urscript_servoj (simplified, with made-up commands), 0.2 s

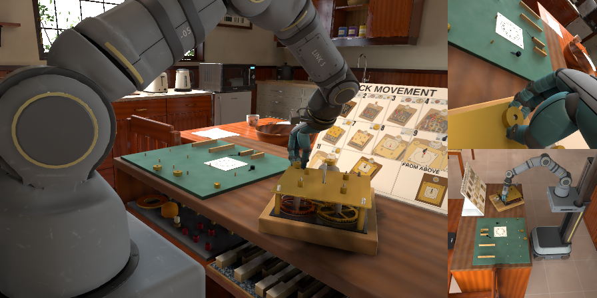R joints 10 46 11 77 36 46 -87, 593 76 97, 0 1 -100, 50 87 1, 13, tips 8 25 103, 21 51 105, 6 51 104. Torso joints 592. Base. Camera -28 -344 323, 65 71 -26, 74 -67 1
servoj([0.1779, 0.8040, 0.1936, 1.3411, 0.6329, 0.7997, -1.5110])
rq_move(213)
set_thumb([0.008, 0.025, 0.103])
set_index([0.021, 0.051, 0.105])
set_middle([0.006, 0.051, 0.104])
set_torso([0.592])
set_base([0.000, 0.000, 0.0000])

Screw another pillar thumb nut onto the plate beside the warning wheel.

servoj([0.1720, 0.7894, 0.1902, 1.3647, 0.6413, 0.7708, -1.4906])
rq_move(254)
set_thumb([0.027, 0.056, 0.087])
set_index([0.016, 0.032, 0.096])
set_middle([0.005, 0.037, 0.097])
set_base([0.000, 0.000, -0.0003])
